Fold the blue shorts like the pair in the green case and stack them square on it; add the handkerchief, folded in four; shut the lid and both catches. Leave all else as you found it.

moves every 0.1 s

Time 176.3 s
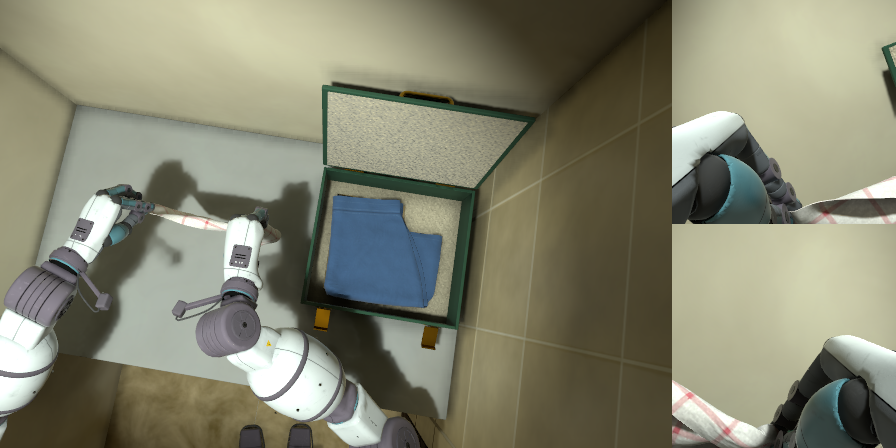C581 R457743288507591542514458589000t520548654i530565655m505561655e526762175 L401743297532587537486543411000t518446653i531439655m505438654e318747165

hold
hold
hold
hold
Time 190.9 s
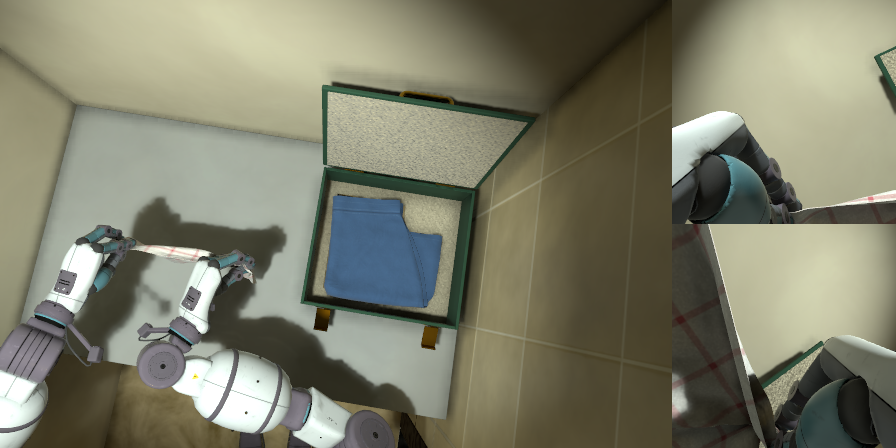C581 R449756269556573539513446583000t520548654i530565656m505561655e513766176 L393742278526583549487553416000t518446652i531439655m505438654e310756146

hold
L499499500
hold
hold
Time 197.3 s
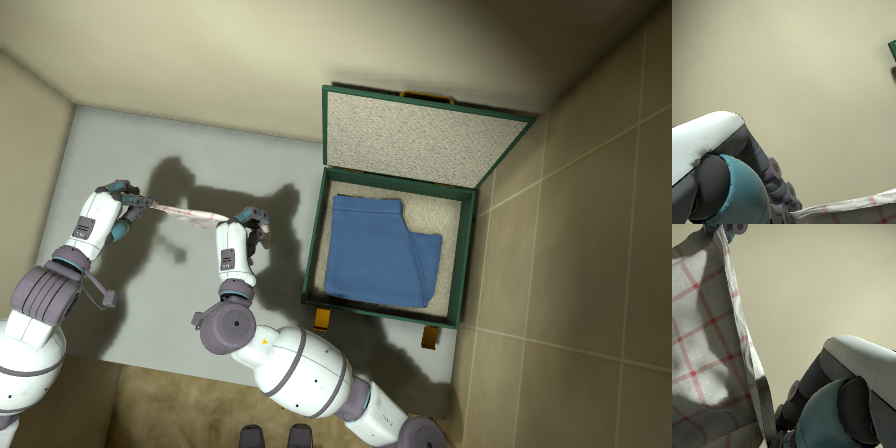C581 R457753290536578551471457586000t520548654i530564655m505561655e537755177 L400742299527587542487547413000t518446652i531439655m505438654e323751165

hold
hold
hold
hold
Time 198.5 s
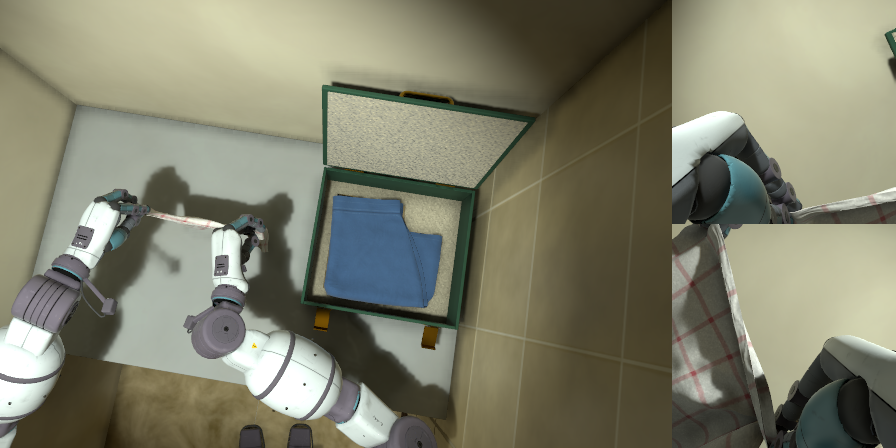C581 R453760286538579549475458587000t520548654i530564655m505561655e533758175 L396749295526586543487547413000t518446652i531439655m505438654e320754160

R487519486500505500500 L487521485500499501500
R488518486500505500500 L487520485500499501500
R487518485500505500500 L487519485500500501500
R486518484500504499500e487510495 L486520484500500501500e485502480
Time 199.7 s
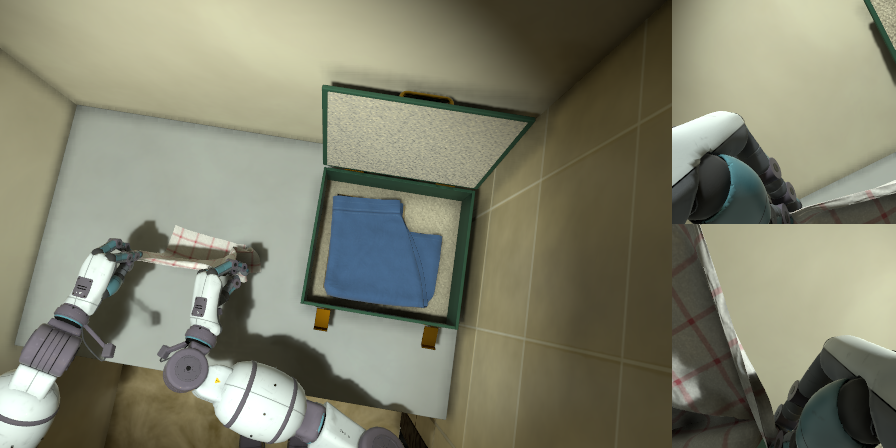C581 R441782264545578542489458590000t520548654i530564655m505561655e520773165 L384774273522587544487547413000t518446652i531438655m505438654e308761132

R497518481499502500500 L497519480500500501500
R497518480e500508488 L497520481
R497519480500501500500e501507488 L497520481
R497518480e501508488 L496520481
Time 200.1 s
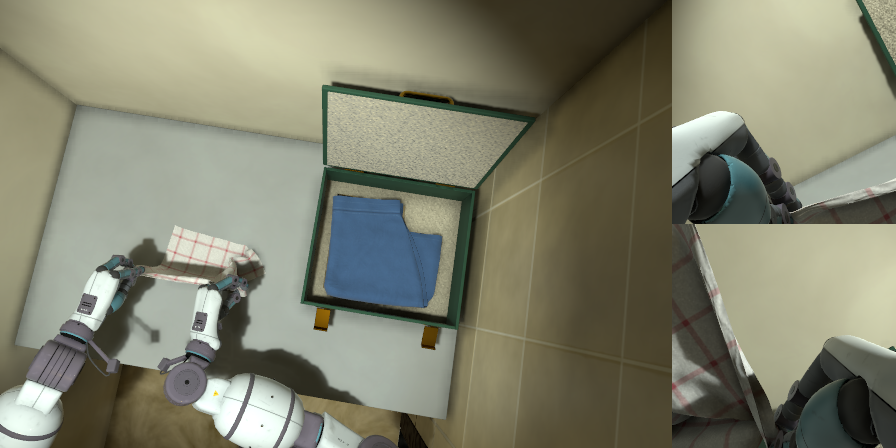C581 R440790256546579541491458590000t520548654i530565655m505561655e520777159 L383782265522587544486547413000t518446652i531438655m505438654e306764123

R497519479500501499500e501508487 L497521481
R497519479 L497522481
R497517480 L497518483
R497518479 L497520483
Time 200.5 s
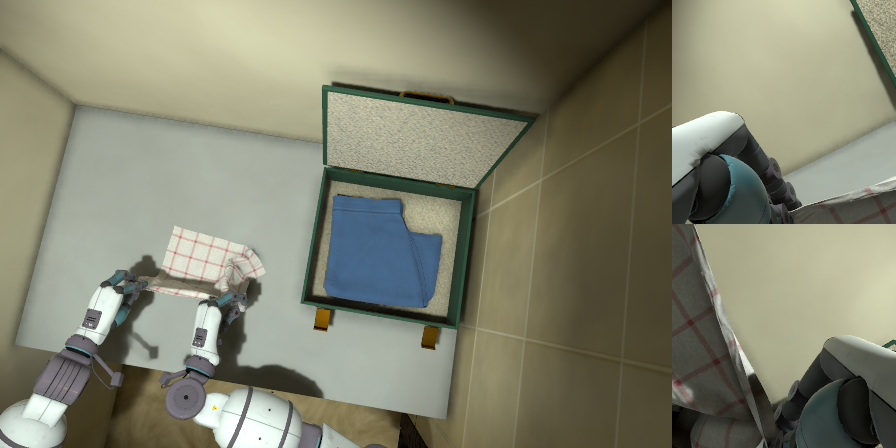C581 R439798247547578541491458590000t520548654i530565655m505561655e520780154 L382791257522587544486547413000t518446652i531438655m505438654e306766114

R498518479 L497520483
R498514483500500500500 L498516487
R498511488 L498511491
R499505494 L499506496
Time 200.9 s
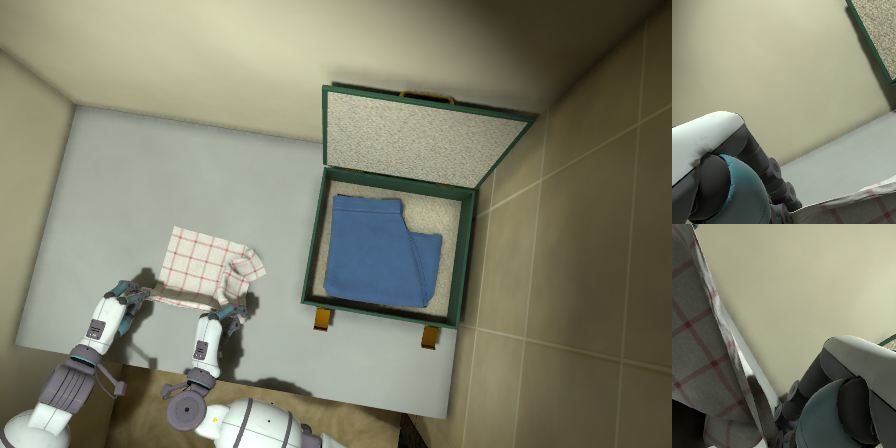C581 R438803241546578541491458590000t520548654i530565655m505561655e521783148 L381797252522587544486547413000t518446652i531439655m505438654e306768107

hold
hold
hold
hold
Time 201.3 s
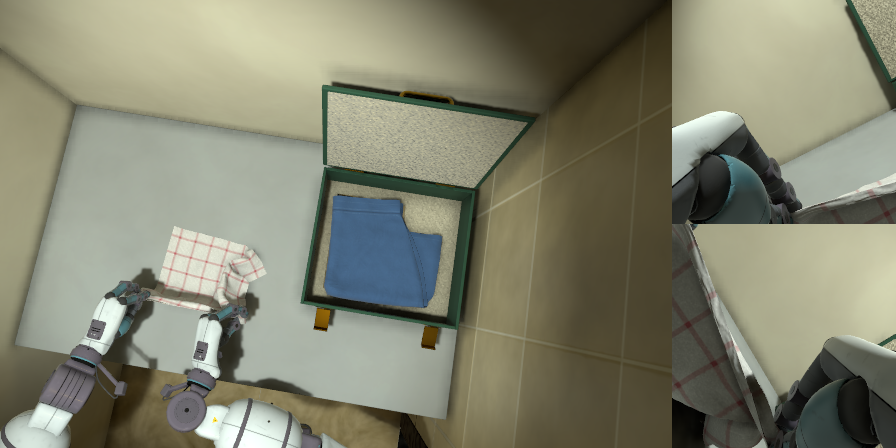C581 R438803240547578541491458590000t520548654i530565655m505561655e521783148 L381797252522587544486547413000t518446652i531439655m505438654e306768107

hold
R500502498499502502500e499500500 L498502496500500501500
R499504495498504504500e495502498 L497506493
R497507492497506505500 L495510489500500501500
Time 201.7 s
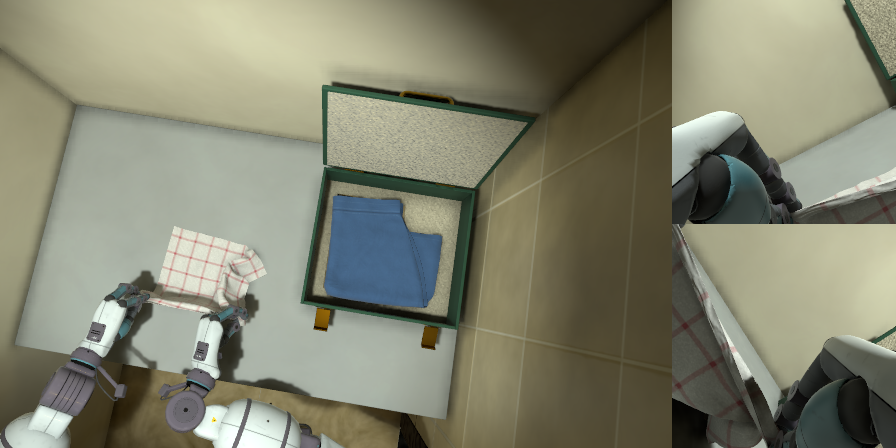C581 R438804239545580539495459591000t520548654i530565655m505561655e520783147 L380798251521587544486547413000t518446652i531439655m505438654e306768105

R496509490496508507500 L494513487
R496509489496509508500 L493514486500500501500
R497508489496509508500 L494514485
R497510488496509507500 L494514486500501501500
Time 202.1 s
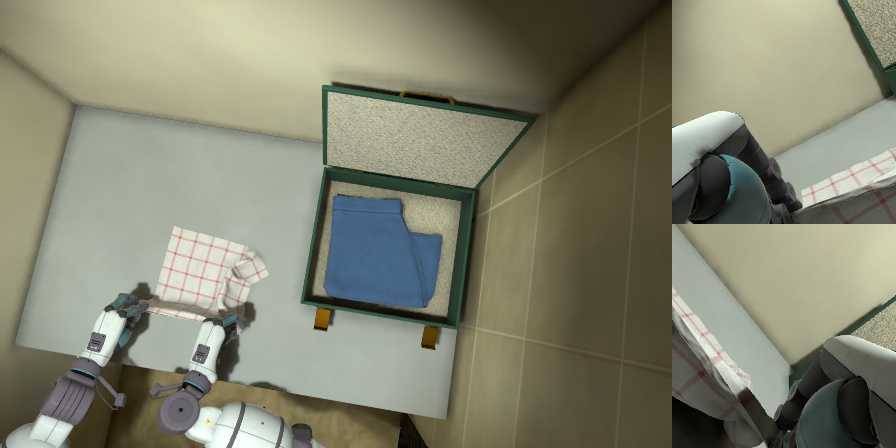C581 R436809234539588527513466593000t520548654i530565656m505561655e514787143 L377805244520588544485547413000t518446652i531439655m505438654e305768099

R498509489496509507500 L494514486500501502500
R497510489496509508500 L494514487e497498487
R498510489496509508500 L495514487e499499487
R498510489497509507500 L496513488500500501500e499500487
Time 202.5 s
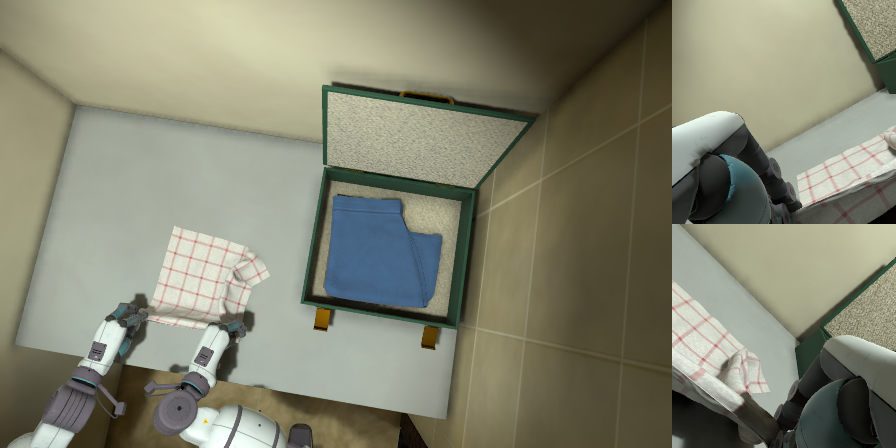C581 R434813229531593517528474592000t520548654i530565656m505561655e509790137 L375810238519588544484547413000t518446652i531439655m505438654e304767093

R498508490499510507500 L496512489
R499509490500511507500 L496512489500501501500
R499508490500510507500e491505487 L496510490
R499509489500510507500e492504487 L496511490
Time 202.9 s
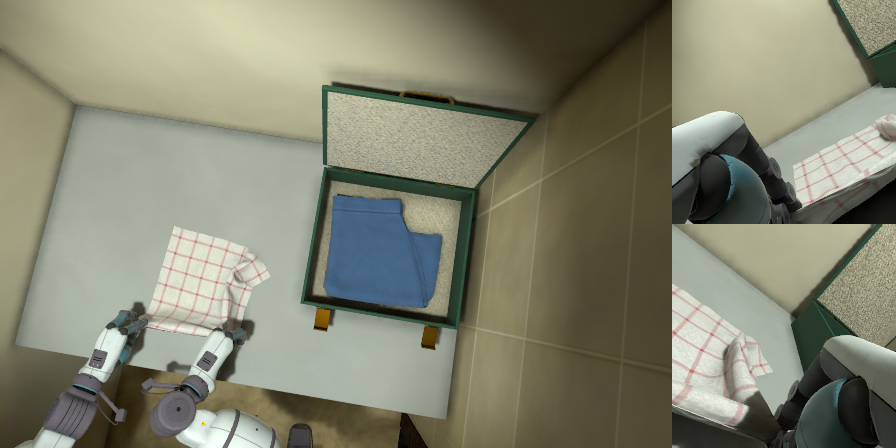C581 R433816225524596513543478588000t521548654i530565656m505561655e504793131 L374814234518588544483547413000t518446652i531439655m505438654e304767088

R500510489500510507500 L497512490500500501500
R499509489500510507500 L496512491
R499510489500510507500 L496512490500501501500
R499510490500511507500 L496511491
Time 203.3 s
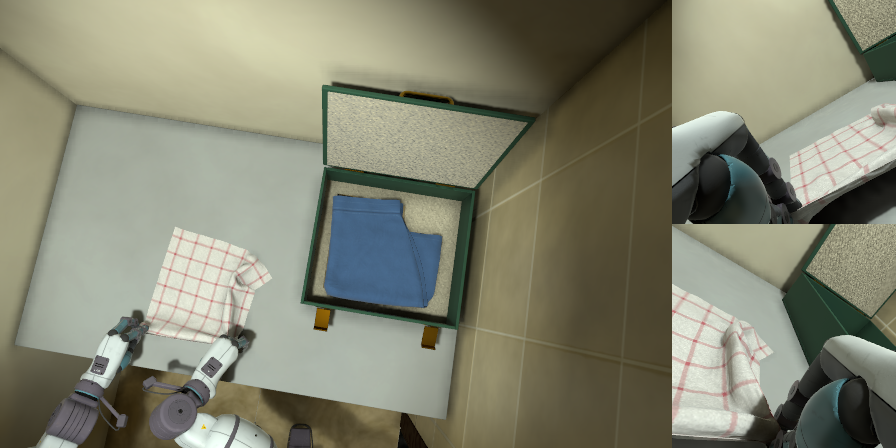C581 R433821219514599509559484579000t521548654i530565656m505561655e500795125 L372820230518588544481547414000t518446652i531439655m505438654e304767084

R500510490500510506500 L497511491500500501500
R500507491500508505500 L498509492500500501500
R501506493500506504500 L499506495
L499503498
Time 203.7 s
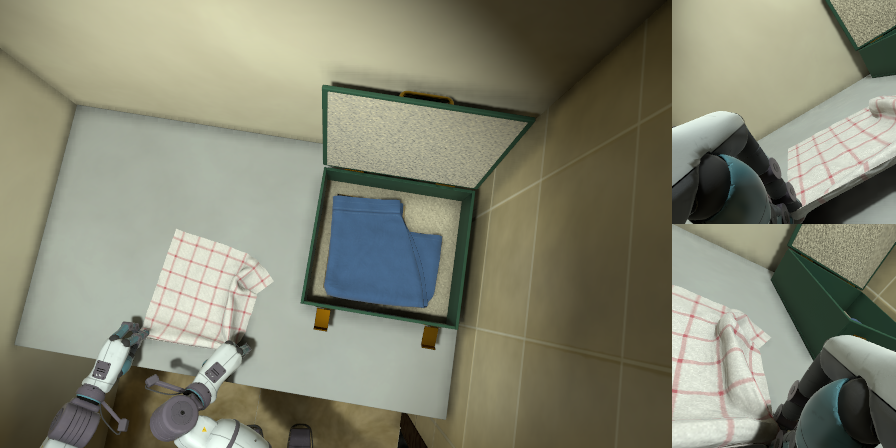C581 R432824216507599508569489572000t521548654i530565656m505561655e496797119 L372823227517588544481547414000t518446652i531439655m505438654e305767080

R500501499 L499501499500500501500
L499500500
hold
hold
hold
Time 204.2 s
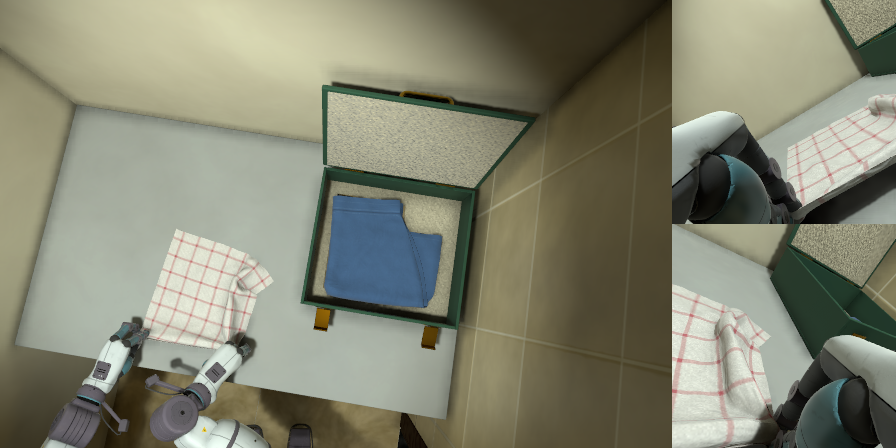C581 R432824216507599508569489572000t521548654i530565656m505561655e496797118 L372824227517588544481547414000t518446652i531439655m505438654e305768080

R498502492499500501500
R495504484e501502491
R494504480498500502500e501502489
R494503482
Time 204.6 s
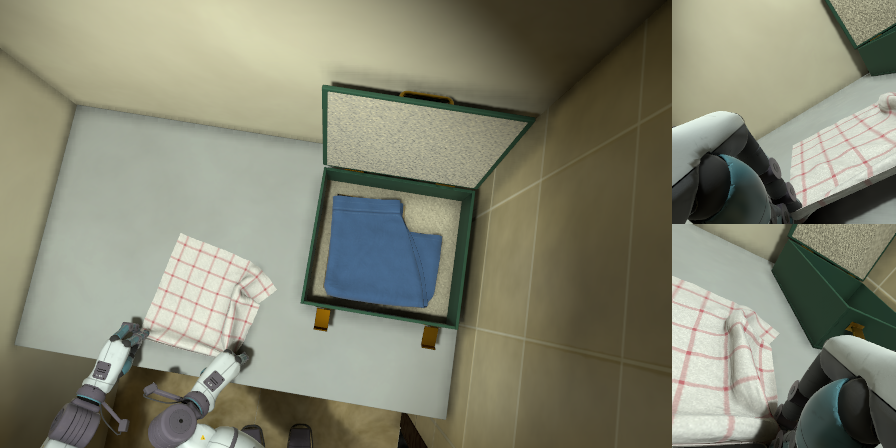C581 R430826210506600506569492572000t521548654i530565656m505561655e496798115 L371824227517588544481546414000t518446652i531439655m505438654e305768080

R496502489499500501500
hold
hold
hold
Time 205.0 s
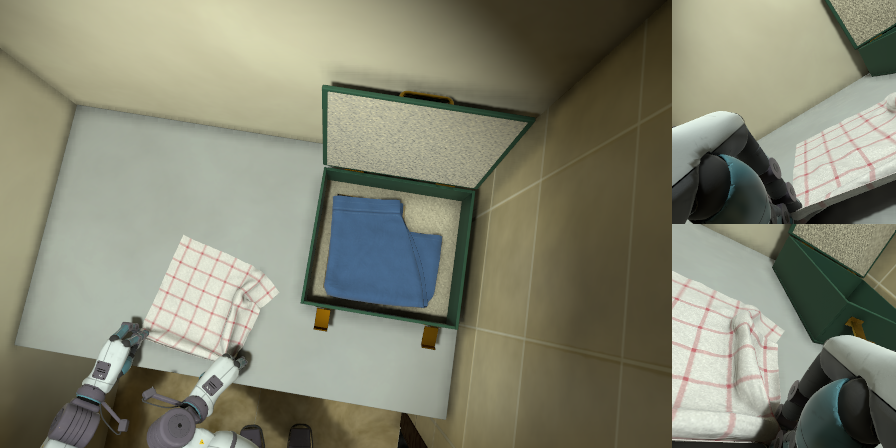C581 R429826208505600505569493572000t521548654i530565656m505561655e496798113 L371824227517588544481547414000t518446652i531439655m505438654e305768080

hold
Rt504536484i499476489m501489494
R501500500t503520492i499492497m500502498
Rt501487500i501516501m501521502
Rt501469500i501529500m499541502
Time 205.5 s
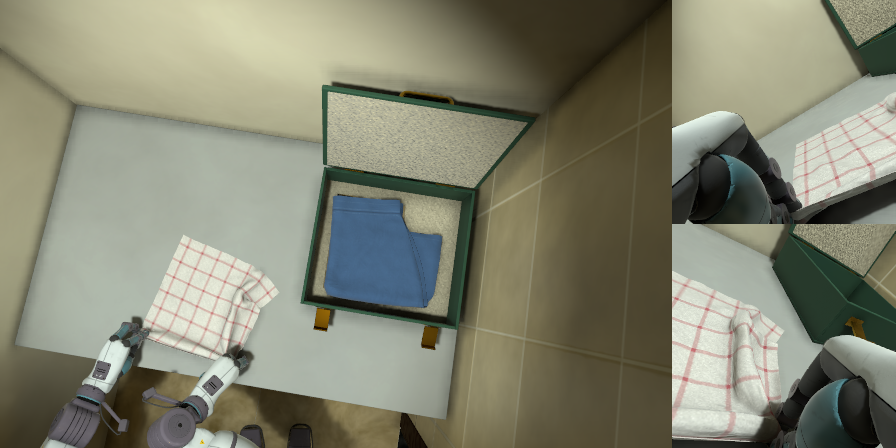C581 R429826208505600505569493572000t521549653i529569656m505567654e496798113 L371824227517588544481547414000t518446652i531439655m505438654e305768080

Rt501466501i500533499m501533501
Rt500474499i500520498m501515498
Rt500489499i500511499m501507499
Rm500505499
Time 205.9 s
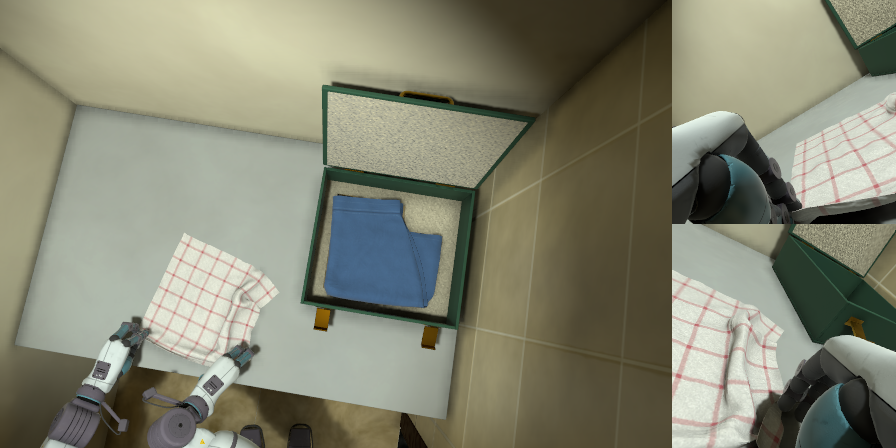C581 R430826208505600505569493572064t521515654i530599655m506599655e496798113 L371824227517588544481547414000t518446652i531439655m505438654e305767080

Ri500503500
hold
hold
hold
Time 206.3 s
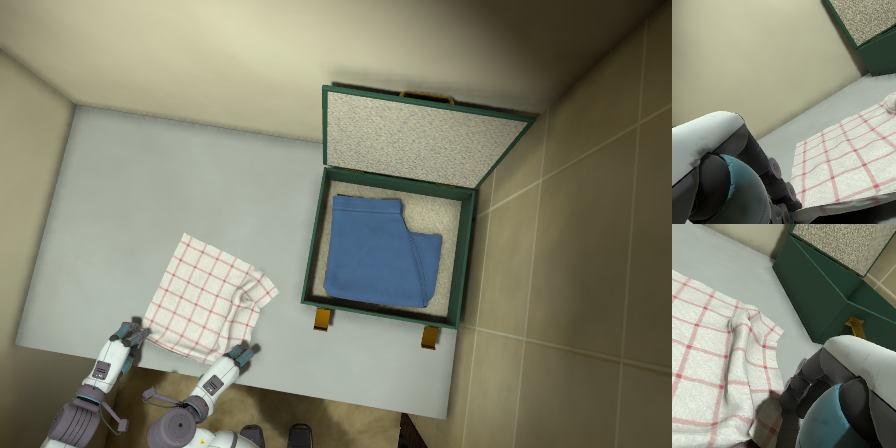C581 R430826208505600505569493572070t521512654i530603655m505604654e496798113 L371824227517588544481547414000t518446652i531439655m505438654e305767080

R501500499
R502500499
R502500499
hold
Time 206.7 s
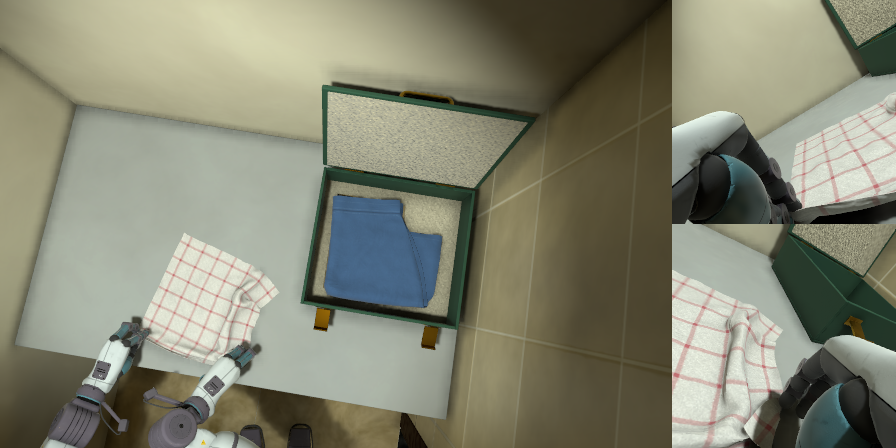C581 R430826207505600505569493572070t521512654i530603655m505604654e496798112 L371824227517588544481547414000t518446652i531439655m505438654e305767080

R501500500
R502500500
R502500499
R502500499
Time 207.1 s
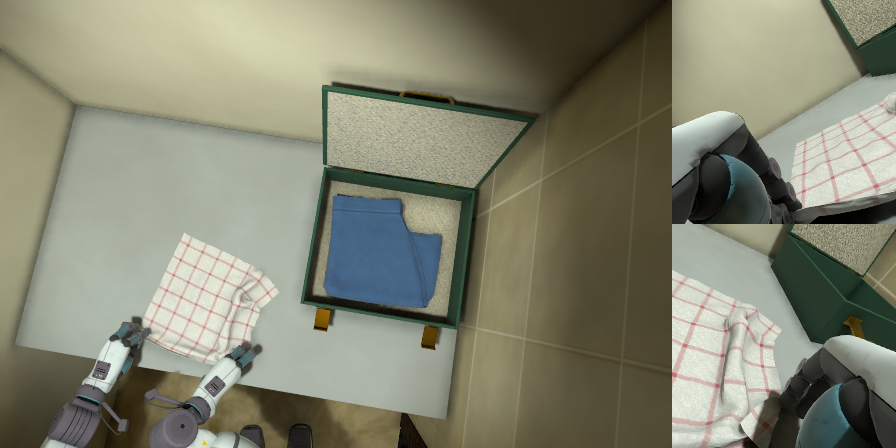C581 R431826207505600505569493572070t521512654i530603655m505604654e497798112 L371824227517588544481547414000t518446652i531439655m505438654e305767080

hold
R501500500
R501501500499500500500
R502501499
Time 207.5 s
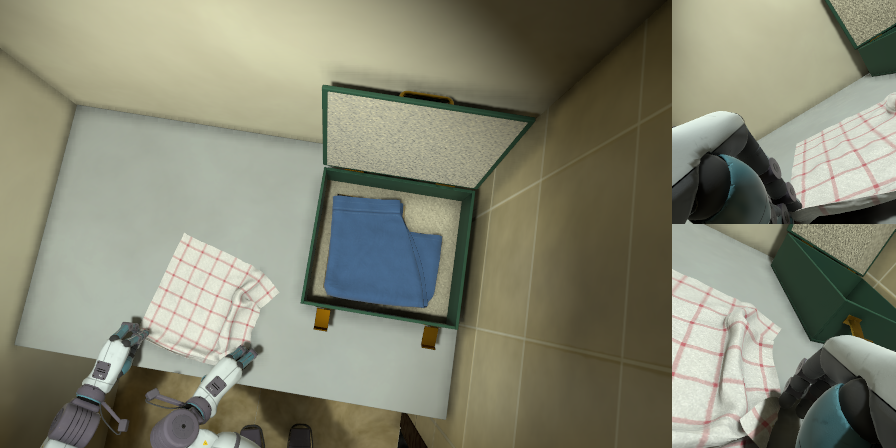C581 R431826207505600504569494572070t521512654i530603655m505604654e497798112 L371824227517588544481547414000t518446652i531439655m505438654e305767080

R502500499
hold
R501500500
R501500500
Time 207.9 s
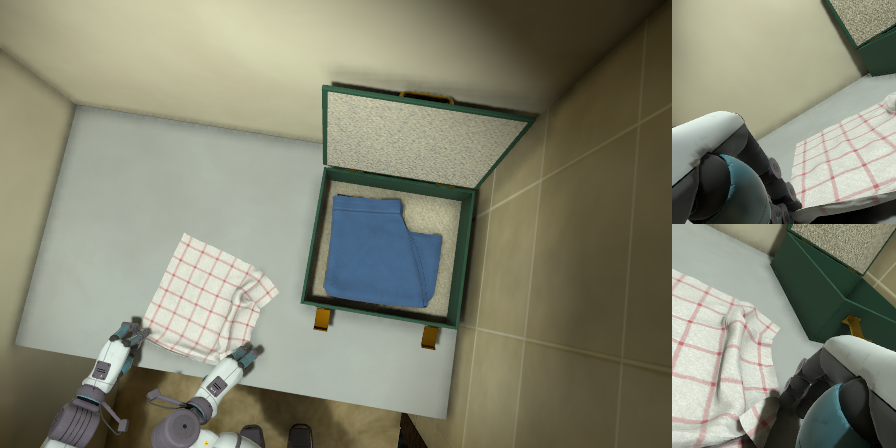C581 R432826207505600504569494572070t521512654i530603655m505604654e498798112 L371824227517588544481547414000t518446652i531439655m505438654e305767080

R501500499
hold
hold
hold
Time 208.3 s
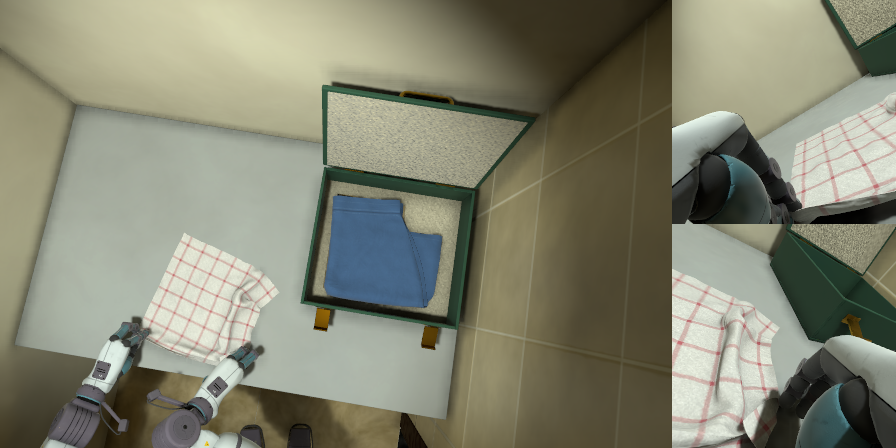C581 R432826206505600504569494572070t521512654i530603655m505604654e498798111 L371824227517588544481547414000t518446652i531439655m505438654e305767080

hold
hold
hold
hold
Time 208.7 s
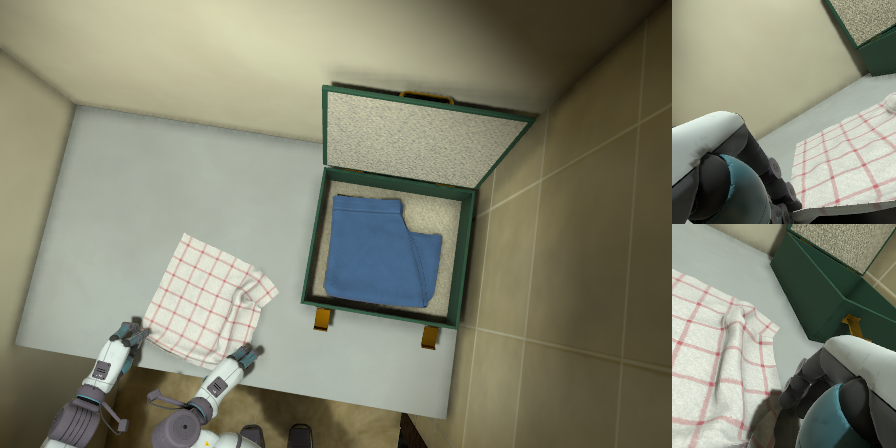C581 R432826206505600504569494572070t521512654i530603655m505604654e498798111 L371824227517588544481547414000t518446652i531439655m505438654e305767080

hold
hold
R503494500t500498500i500502500m500502500
R507487500500498500500t500495500i500505500m500505500
R512480502501496500500
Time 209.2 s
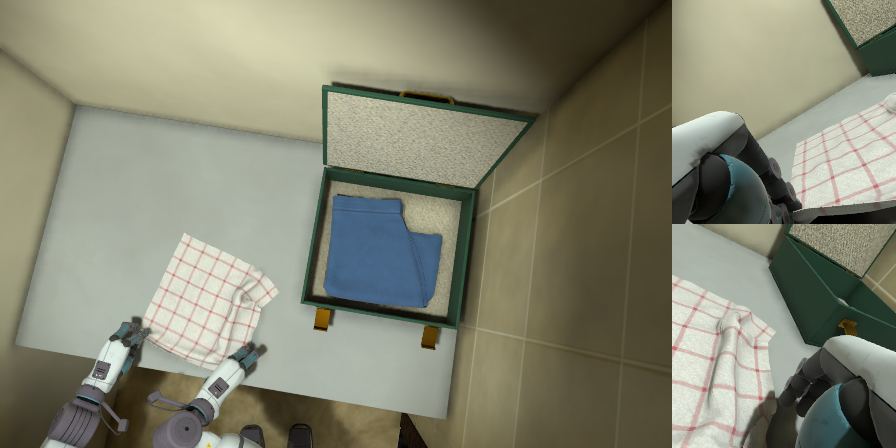C581 R433824206505600505568494573075t521510654i530605655m505606654e499798112 L371824227517588544481547414000t518446652i531439655m505438654e305767080

R516478505501494500500e521497508 L500500500
R516481514500493501500e520496514
R515487524498493501500e516495518
R513492530498494501500e511495520
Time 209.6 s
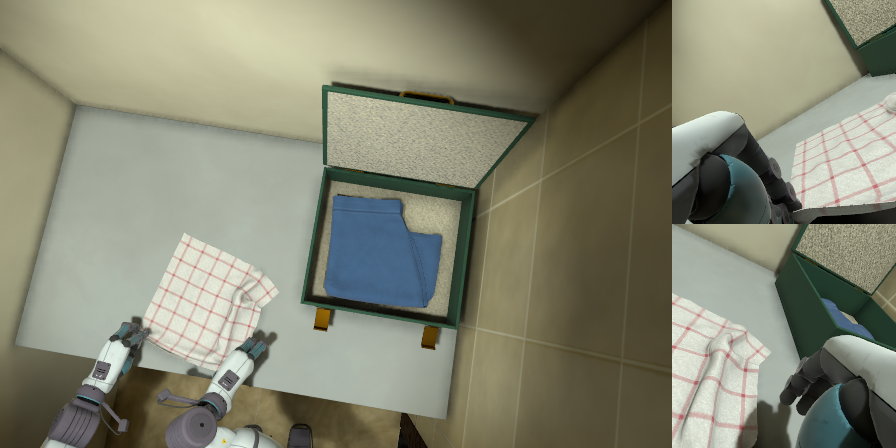C581 R441816214503600504560495580080t521508654i530608655m505608654e507796117 L371823227517588544481547414000t518446652i531439655m505438654e305767080

R511494532499494501500e509494521
R509498531499494501500e508495520
R508498532499495501500e507494520
R508501532499495501500e506494519
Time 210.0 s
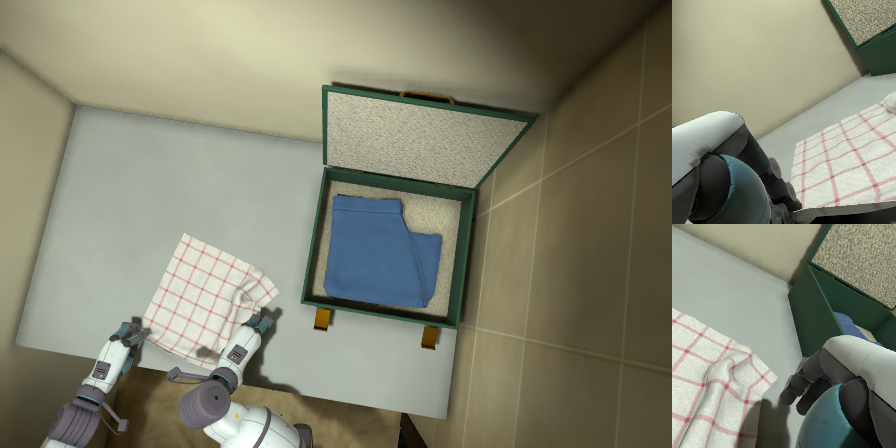C581 R444815227502600502553497584080t521508654i530608655m505608654e510794126 L371824227517588544481547414000t518446652i531439655m505438654e305768080

R507503533500495501500e505494518
R506508531500495501500e505494516
R505509529500496501500e504494515
R504508524500497501500
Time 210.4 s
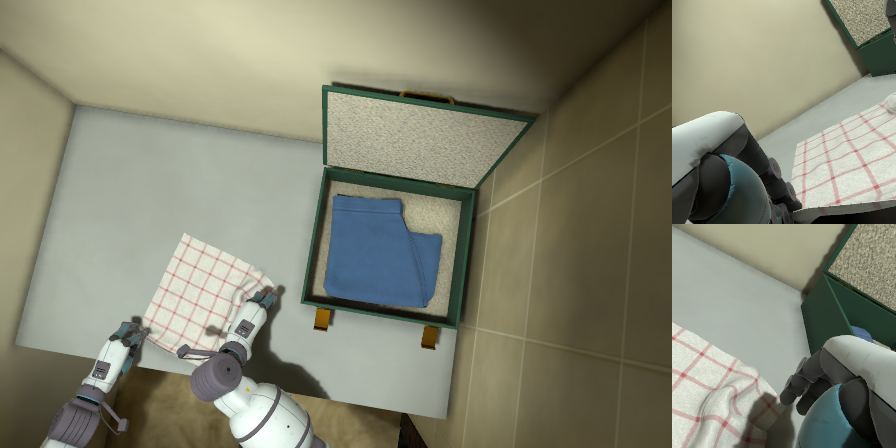C581 R446817240501600501548498588080t521508654i530608655m505608654e512791134 L371823227517588544481547414000t518446652i531439655m505438654e305767080

R503508516499497501500
R502505508
R501501503
hold
hold
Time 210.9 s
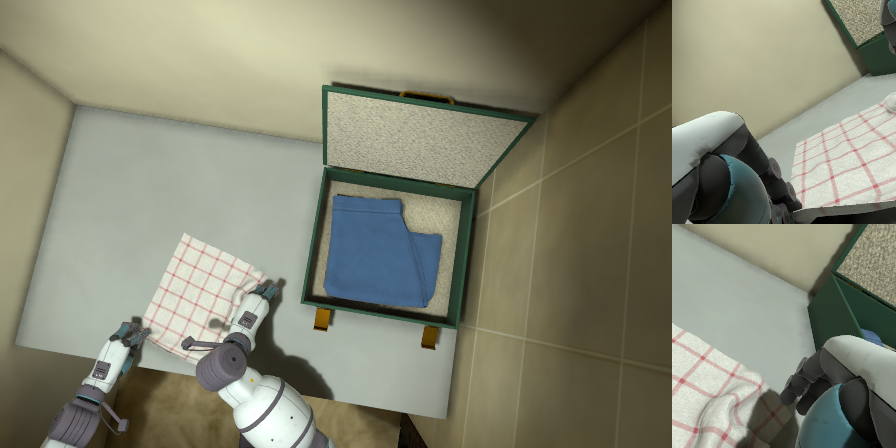C581 R447819243500600500546499589080t521508654i530608655m505608654e512790136 L371824227517588544481547414000t518446652i531439655m505438654e305767080

R498507500
R495514501501500500500
R494518501
R495515502
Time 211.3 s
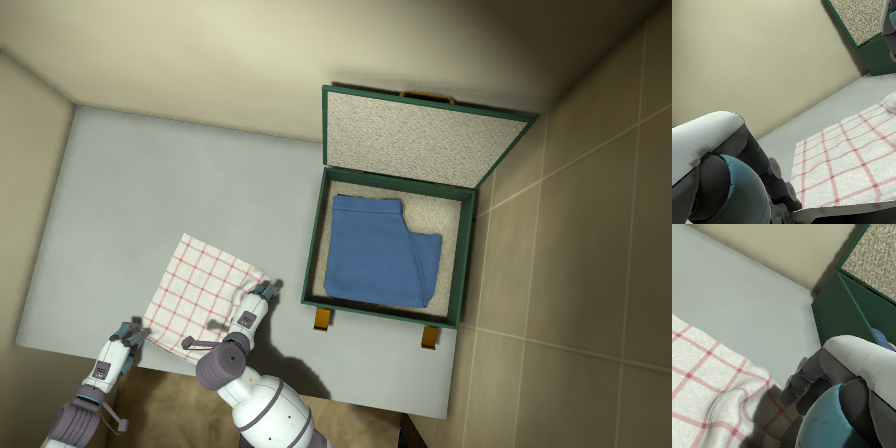C581 R445824244500600501546499589080t521508654i530608655m505608654e511791135 L371824227517588544481546414000t518446652i531439655m505438654e305767080

R497509501
R499503500
hold
hold
R500501500
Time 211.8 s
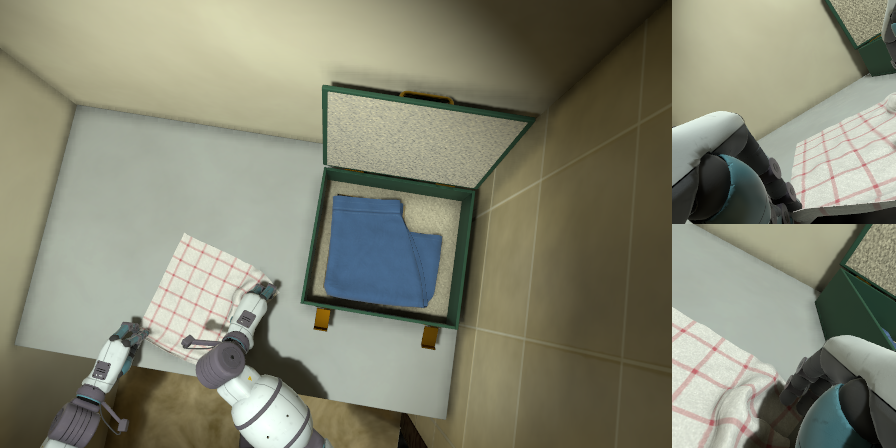C581 R445826244500600501546499589080t521508654i530608655m505608654e510791134 L371824227517588544481547414000t518446652i531439655m505438654e305767080

R500502500
R500503500
R500504500
R500504500
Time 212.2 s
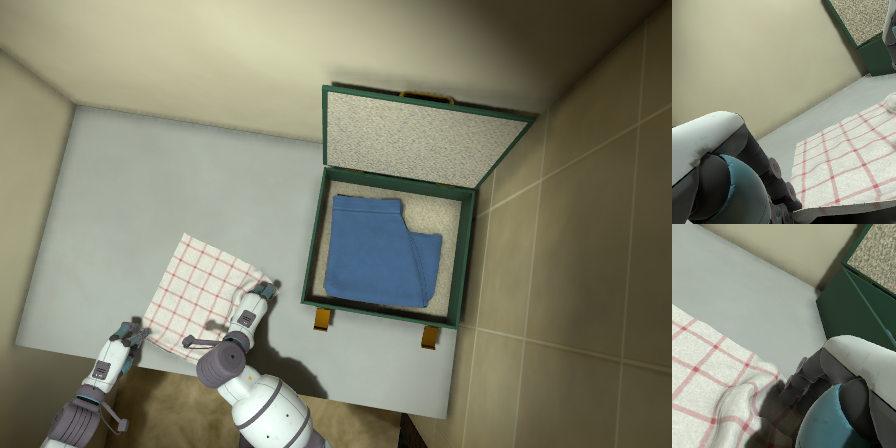C581 R445827244500600501546499589080t521508654i530608655m505608654e510791134 L371824227517588544481547414000t518446652i531439655m505438654e305767080

R500503500
R500503500
R500504500
R500500500
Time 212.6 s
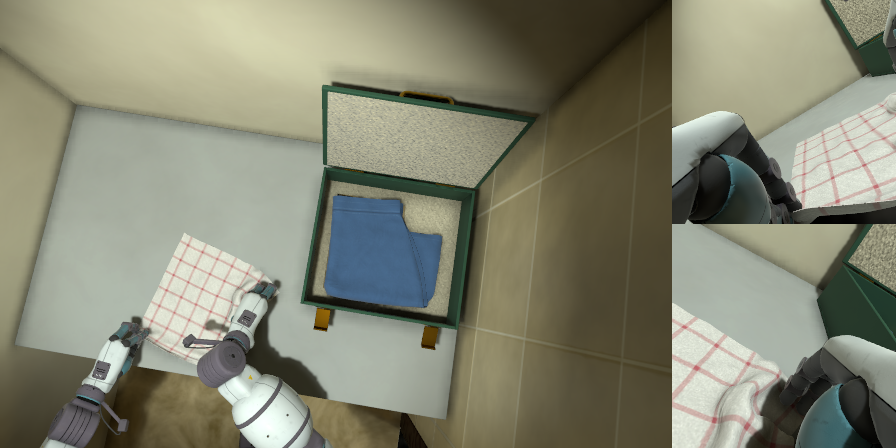C581 R445828244500600501546499589080t521507654i530608655m505608654e510791134 L371824227517588544481547414000t518446652i531439655m505438654e305767080

hold
hold
hold
hold
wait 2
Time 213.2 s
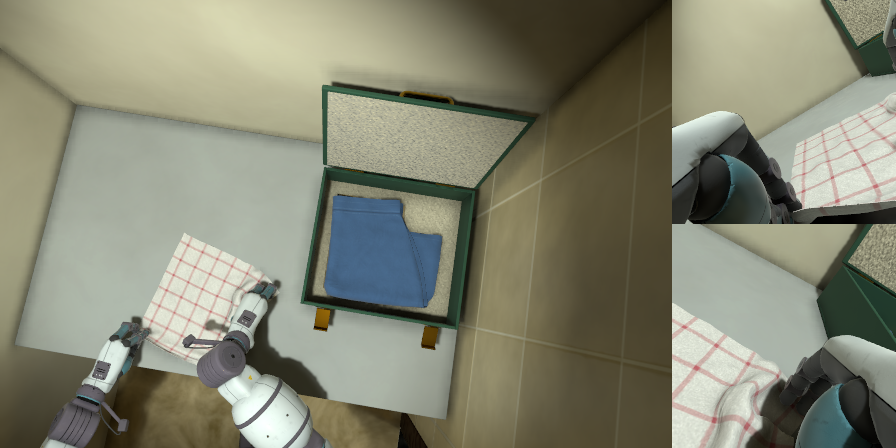C581 R445828244500600501546499589080t521507654i530608655m505608654e510791134 L371824227517588544481547414000t518446652i531439655m505438654e305767080

R501501499499500499500
R501502499
R501503500
R501503500
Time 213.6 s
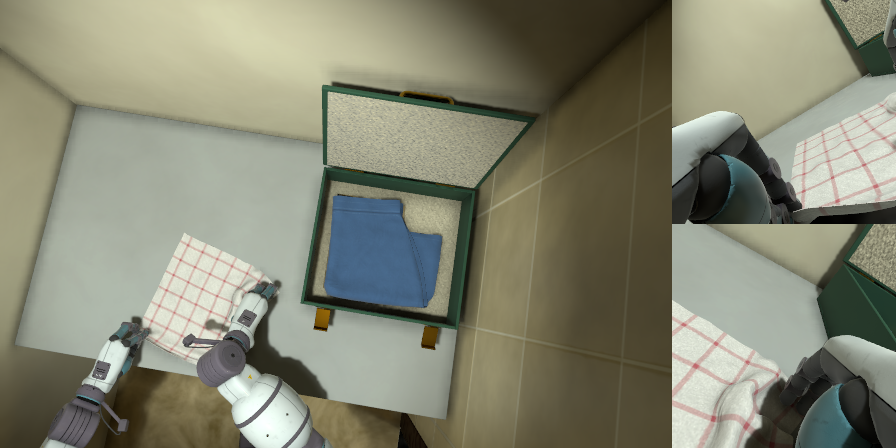C581 R445828244501600500546499589080t521507654i530608655m505608654e510791134 L371824227517588544481547414000t518446652i531439655m505438654e305767080

hold
R501502500
Rt500501499
hold
hold
Ri500501500
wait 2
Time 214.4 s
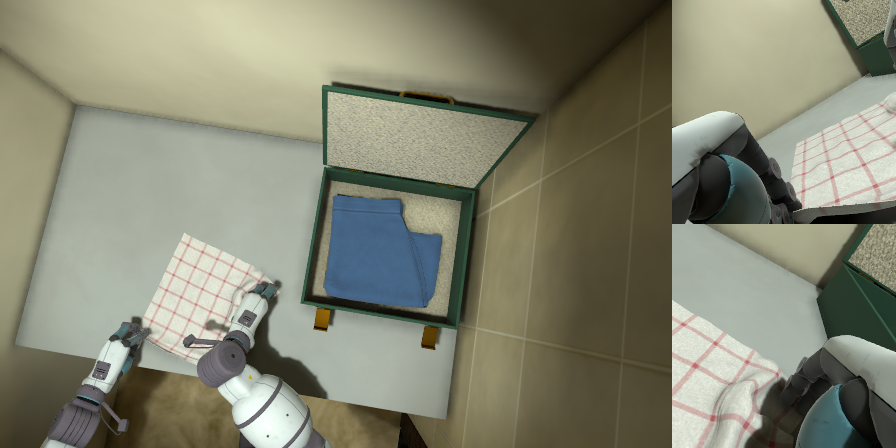C581 R445829244501600501546499589080t522508653i530608655m505608654e510791134 L371824227517588544481547414000t518446652i531439655m505438654e305767080

Rt499501501
R501502500t499497501i500504500m500503501
R503502500500499500500t499493500i500509499m500507500
R505502499t499488500i500510500m500510500
R507502499501498500500t500485499i500509500m500514500
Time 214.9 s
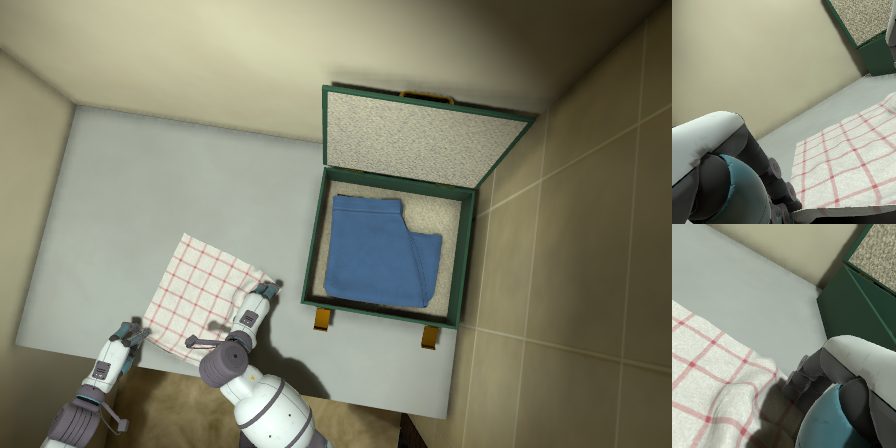C581 R446829244501600501545499589099t521498653i530619655m505616654e511791134 L371824227517588544481547414000t518446652i531439655m505438654e305767080

R508501499501498500500t500487499m501513500
R508501499500498500500t500492499i500502500m501510500
R508502500500498500500m500503499
R508501500500498500500t501503501i500498500m500499500
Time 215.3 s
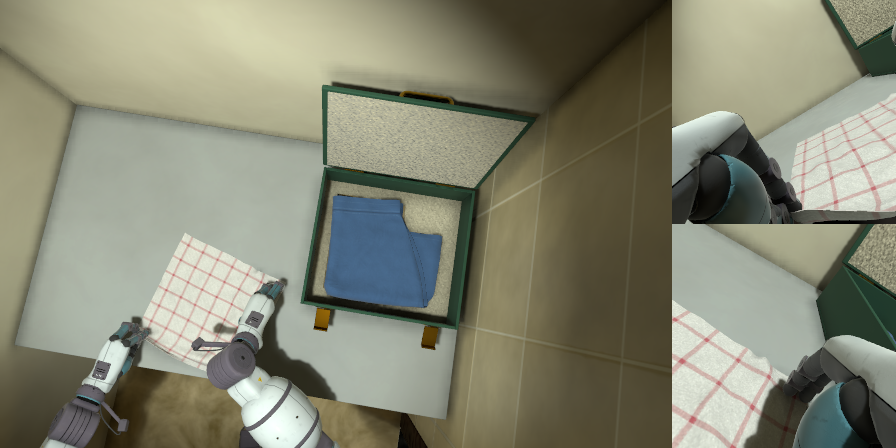C581 R450829244501600501542498591117t521487652i530622655m506626654e514791132 L371824227517588544481547414000t518446652i531439655m505438654e305767080

R508501499500498500500t501512503i500494501m500496501
R507501499500498500500t500521504i500489502m500493501
R507502499501498500500t500525504i499487502m500492501
R506503500t500518502i500492501
